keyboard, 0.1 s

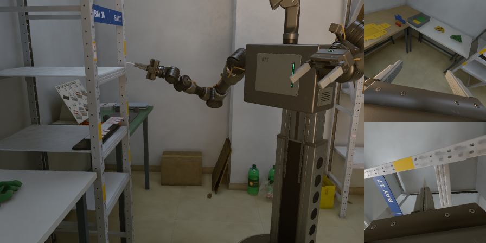R -254 138 1813, -96 -27 8, -27 96 2, 0. L 356 116 919, -77 58 -28, -34 0 94, 110. Base. Camera 1380, 0 25 97, 100 0 0

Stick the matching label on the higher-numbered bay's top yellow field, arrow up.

R> r19 w14 j1 x1
